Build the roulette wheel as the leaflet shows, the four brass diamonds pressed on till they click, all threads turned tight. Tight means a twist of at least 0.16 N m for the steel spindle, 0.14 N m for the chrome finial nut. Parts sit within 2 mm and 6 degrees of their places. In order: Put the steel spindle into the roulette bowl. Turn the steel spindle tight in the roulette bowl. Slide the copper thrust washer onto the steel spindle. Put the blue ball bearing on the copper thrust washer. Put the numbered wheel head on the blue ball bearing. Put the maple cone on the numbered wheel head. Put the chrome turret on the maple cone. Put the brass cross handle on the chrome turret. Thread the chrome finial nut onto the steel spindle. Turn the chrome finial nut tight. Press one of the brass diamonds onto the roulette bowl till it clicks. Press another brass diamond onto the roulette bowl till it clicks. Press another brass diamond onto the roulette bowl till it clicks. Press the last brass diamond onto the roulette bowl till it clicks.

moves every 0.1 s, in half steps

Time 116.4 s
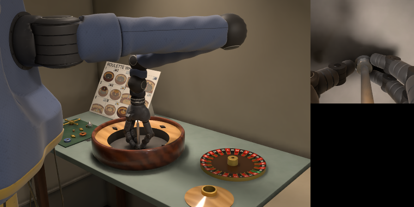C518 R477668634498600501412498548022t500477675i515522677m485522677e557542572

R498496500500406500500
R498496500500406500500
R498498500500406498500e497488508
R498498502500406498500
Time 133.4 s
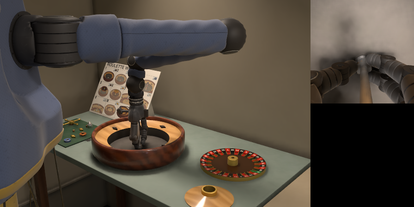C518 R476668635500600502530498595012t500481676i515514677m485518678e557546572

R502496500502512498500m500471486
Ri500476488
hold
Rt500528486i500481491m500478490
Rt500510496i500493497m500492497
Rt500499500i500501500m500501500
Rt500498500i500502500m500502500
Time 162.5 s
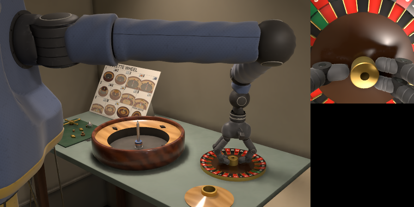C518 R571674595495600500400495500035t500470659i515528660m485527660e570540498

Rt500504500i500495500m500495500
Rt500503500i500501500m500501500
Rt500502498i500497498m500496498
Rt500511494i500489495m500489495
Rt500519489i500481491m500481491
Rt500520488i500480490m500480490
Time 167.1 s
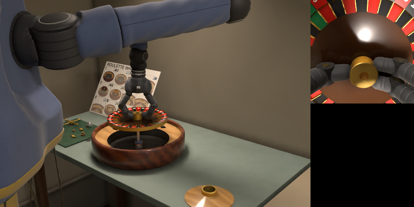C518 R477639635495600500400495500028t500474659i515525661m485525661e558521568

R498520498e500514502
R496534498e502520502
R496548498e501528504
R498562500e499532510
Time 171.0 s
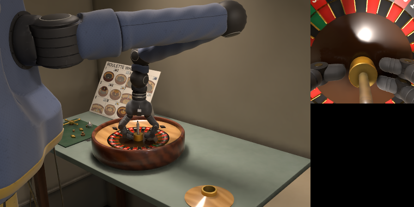C518 R476663635495600500400495500046t500465658i515534660m485533660e556532573

hold
hold
R496492500t500499501i500501501m500502501
R496466500t500496506i500504506m500505506
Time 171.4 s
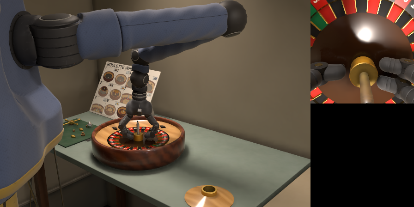C518 R477663635495600500400495500047t500464658i515534660m485533660e557532573

R498436498m500505505
R498410498i500503504e507456479
R501396492e510448469
R518414466e519464444
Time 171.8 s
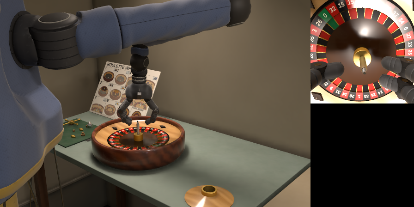C518 R478643634495600501400495500055t500461665i515538666m485538665e558523568

R539446432e536488408
R555476412e538508390
R561498403498500498500
R559512401
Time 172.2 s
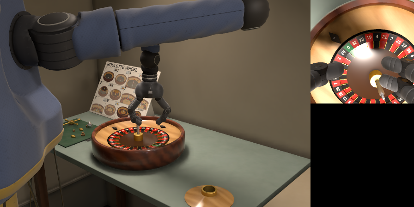C518 R490639614495600501400495500055t500461664i515538666m485538665e566523545

R556516404
R558520404498500498500
R559522403
R559522401499500496500
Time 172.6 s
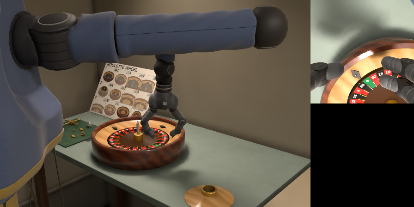C518 R504644593496600500400496500055t500461664i515538666m485538665e571532515

R559520403
R558520404
R558522404499500496500
R558522404e468546353
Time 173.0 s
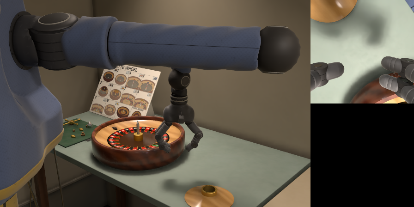C518 R517650572498600500400498500055t500461664i515538666m485538665e568542483

R556520404e456554351
R556520404e448550352
R558522404500500496500e441534362
R558520404
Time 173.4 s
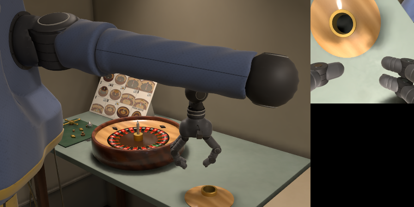C518 R531655550499600501400499500055t500461664i515538666m485538665e557552451

R556518410
R545516427498500498500e454486418
R533510446e472460448
R516504472e487470476
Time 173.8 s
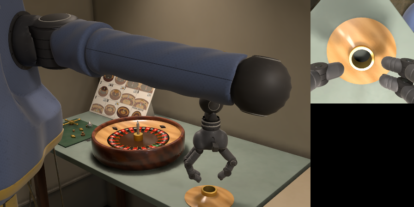C518 R540658535499600500400499500055t500461664i515538666m485538665e547550432

hold
R500498502
hold
hold
hold
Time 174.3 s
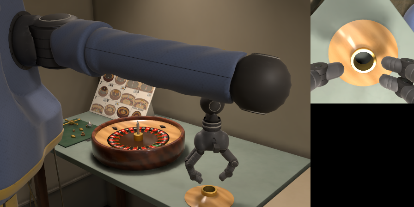C518 R540659535500600500400500500055t500461664i515538666m485538665e546548431

hold
R498498504
hold
hold
hold
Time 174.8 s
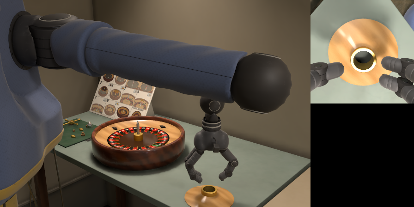C518 R540659536500600500400500500055t500461664i515538666m485538665e546548432

R498518500e505482505
R498538502e514466516
R498544502e517464524
R498540502e516468520
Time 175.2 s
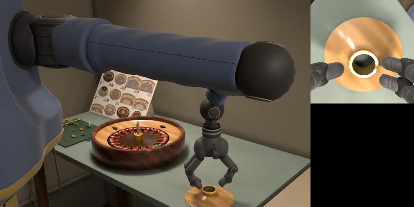C518 R540666536500600499400500500055t500461664i515538666m485538665e550542436

R498530502
R498520500
R496510498
hold
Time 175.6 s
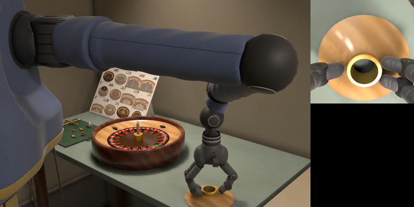C518 R540671536500600500400500500055t500461664i515538665m485538665e551540439

hold
hold
Rt500502497i500496495m500495495
Rt500505494i500495495
Ri500495496m500495496
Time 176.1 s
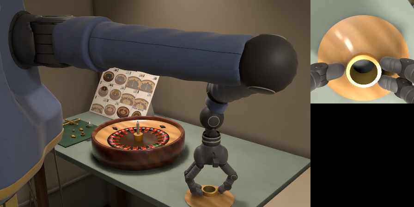C518 R540671536500600500400500500049t500463662i515535662m485535661e551540439

Rt500502498i500501500m500502501
Rt500502503i500498500m500497500
Rt500507501i500494498m500493498
Rt500512499i500490497m500489496
